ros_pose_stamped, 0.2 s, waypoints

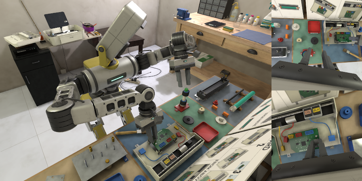R 451 -47 910, 34 -1 -94, -2 -100 0, 14. L 377 211 1037, 45 -12 -88, -26 -97 0, 36. Base. Camera 741 -373 1503, -61 49 -62, 61 79 1
right_pose: {position: {x: 0.4514, y: -0.0471, z: 0.9103}, orientation: {x: 0.985, y: -0.011, z: 0.173, w: 0.002}}
right_gripper: {position: 0.0137}
left_pose: {position: {x: 0.3769, y: 0.2115, z: 1.0375}, orientation: {x: 0.962, y: -0.125, z: 0.239, w: 0.032}}
left_gripper: {position: 0.0360}
base: {forward: 0.0000, left: 0.0000, turn_left: 0.000}

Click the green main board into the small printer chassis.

right_pose: {position: {x: 0.4526, y: -0.0468, z: 0.9075}, orientation: {x: 0.985, y: -0.011, z: 0.173, w: 0.002}}
right_gripper: {position: 0.0000}
left_pose: {position: {x: 0.3768, y: 0.2114, z: 1.0377}, orientation: {x: 0.963, y: -0.124, z: 0.238, w: 0.029}}
